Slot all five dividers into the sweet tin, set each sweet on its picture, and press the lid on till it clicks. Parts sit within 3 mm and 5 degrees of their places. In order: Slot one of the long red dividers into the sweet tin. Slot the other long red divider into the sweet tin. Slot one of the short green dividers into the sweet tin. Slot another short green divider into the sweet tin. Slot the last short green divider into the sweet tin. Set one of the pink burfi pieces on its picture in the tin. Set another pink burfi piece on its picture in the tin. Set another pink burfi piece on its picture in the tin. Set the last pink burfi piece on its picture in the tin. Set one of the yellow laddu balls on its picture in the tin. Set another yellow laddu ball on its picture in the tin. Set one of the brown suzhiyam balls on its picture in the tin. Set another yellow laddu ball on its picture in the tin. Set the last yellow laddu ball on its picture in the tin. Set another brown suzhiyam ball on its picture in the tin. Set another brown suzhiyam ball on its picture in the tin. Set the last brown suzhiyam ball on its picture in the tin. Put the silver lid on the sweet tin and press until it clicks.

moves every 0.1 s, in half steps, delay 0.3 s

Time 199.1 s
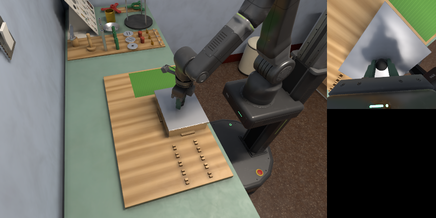C550 R521667398499600500548500588031e577536407

R502510500
R502500500
R502492500
R502488500
R502486500
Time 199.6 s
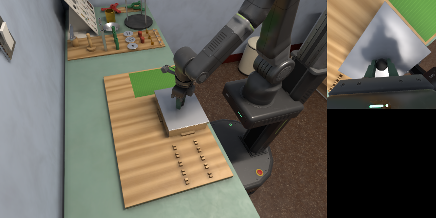C550 R521667398500600500548500588031e577536407

hold
hold
hold
hold
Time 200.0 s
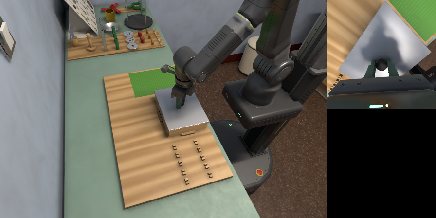C550 R521666398500600500548500588031e578535407

hold
R502502502
R502508502500500500524
R502506500
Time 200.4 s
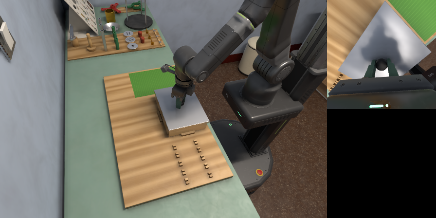C550 R521666398500600500548500588031e578535408

R502502500
hold
hold
hold
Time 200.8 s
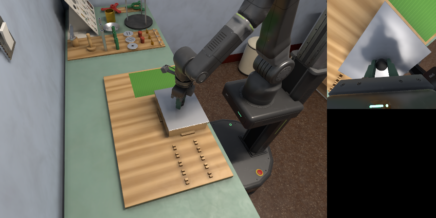C550 R521667398500600500548500588031e577536407

R504500502
R502486502
R502466502
R502438502
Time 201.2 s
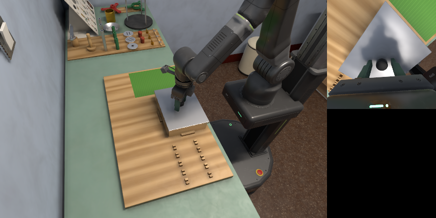C550 R520667398500600500548500588054e577536407

R508414502
R522404505
R540408510
R559424517
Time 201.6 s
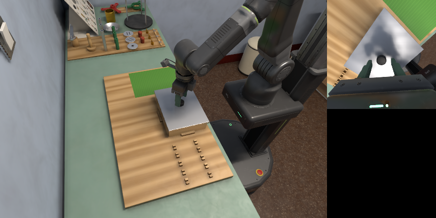C550 R521657398500600500548500588055e582533410

R569444522
R559462517
R540476510
R518490505
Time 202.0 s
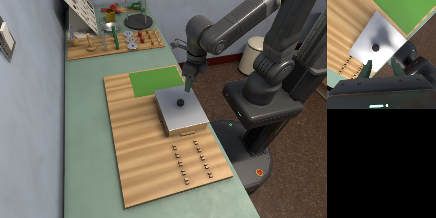C550 R530639401500600500548500588055e601527419

R504498502
hold
hold
hold
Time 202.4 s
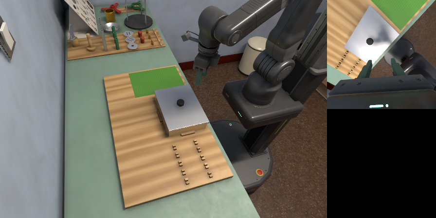C550 R538635403500600500548500588055e612526424

hold
hold
hold
hold
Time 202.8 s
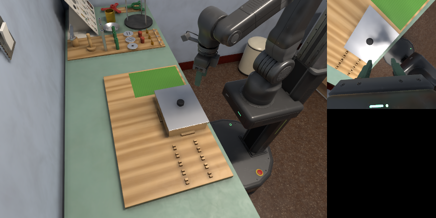C550 R537635403500600500548500588055e612526424

hold
hold
hold
hold
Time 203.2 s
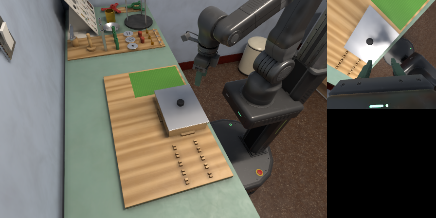C550 R537635403500600500548500588055e612526424

done
